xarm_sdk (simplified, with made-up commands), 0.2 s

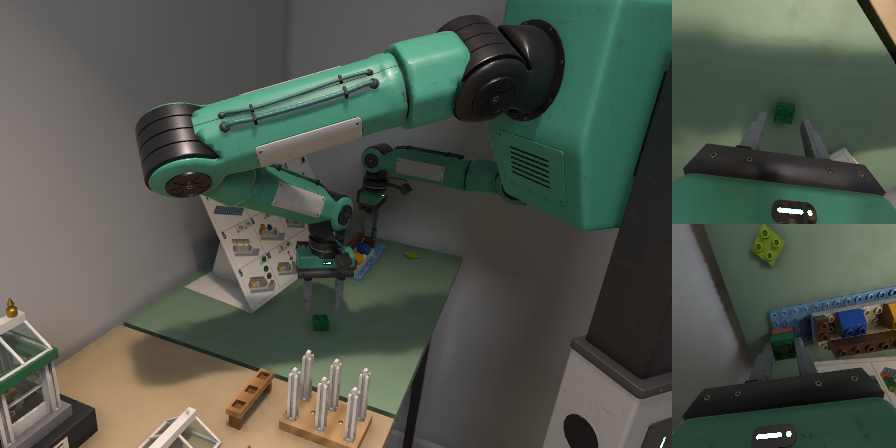R 656 74 51, 0 0 -100, -72 70 0, 31. L 315 346 55, 0 0 -100, 20 98 -1, 50. Base. Camera -521 694 608, 85 -37 -38, -37 -93 7
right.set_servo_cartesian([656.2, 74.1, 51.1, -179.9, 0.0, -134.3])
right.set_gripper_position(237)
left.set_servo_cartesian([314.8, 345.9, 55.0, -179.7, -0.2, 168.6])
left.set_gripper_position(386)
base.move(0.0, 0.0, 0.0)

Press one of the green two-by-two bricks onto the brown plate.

right.set_servo_cartesian([655.5, 74.0, 45.0, -179.9, -0.2, -134.3])
right.set_gripper_position(159)
left.set_servo_cartesian([315.8, 346.2, 54.3, -179.6, -0.3, 168.6])
